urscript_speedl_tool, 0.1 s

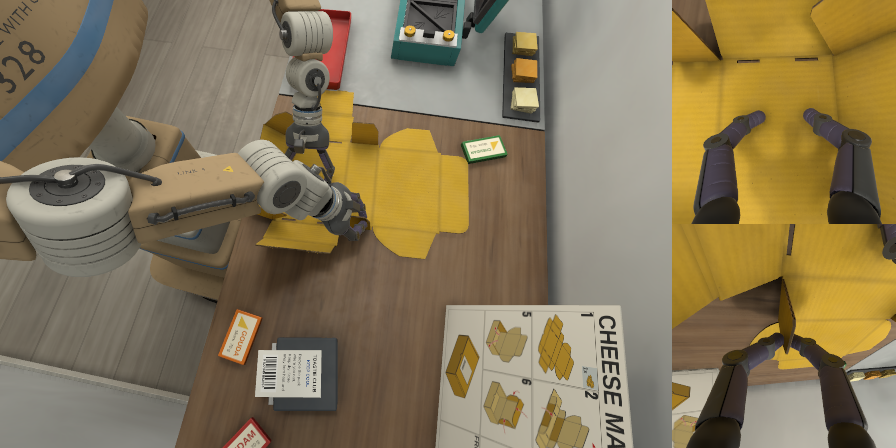R 38 662 240, 44 89 12, 4 -15 99, 0, tips 0 -8 147, 0 9 147. L -82 706 344, -7 81 -58, -99 0 11, 44, tips 0 31 146, 0 -30 146. Base. Camera 724, -2 94 33, 100 2 0

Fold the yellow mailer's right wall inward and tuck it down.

speedl(in_tool([0.024, 0.008, -0.044, 0.00, 0.00, 0.00]), a=5) # right
rq_move(255) # right
set_thumb([0.000, 0.029, -0.017]) # right
set_index([0.000, -0.039, -0.022]) # right
speedl(in_tool([0.000, 0.000, 0.000, 0.00, 0.00, 0.00]), a=5) # left
rq_move(122) # left
set_thumb([0.000, -0.010, 0.003]) # left
set_index([0.000, 0.000, 0.000]) # left
set_base([0.000, 0.000, 0.00])
